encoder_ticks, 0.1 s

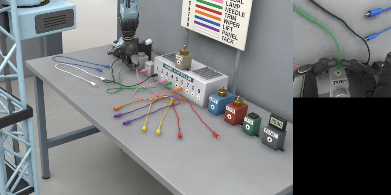R joints -5 81 22 77 -58 13 -23, 807 297 34, 22 21 -95, 9 97 24, 6, tips 0 -24 159, 30 127 155, 0 5 159, -30 119 162. Torso joints 805. Camera -596 -1159 866, 65 61 -45, 70 -72 4
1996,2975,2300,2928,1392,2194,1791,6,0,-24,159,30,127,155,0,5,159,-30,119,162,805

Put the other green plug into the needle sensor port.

2003,2981,2311,2916,1394,2205,1779,0,0,-15,156,30,127,155,0,-15,143,-30,123,158,805
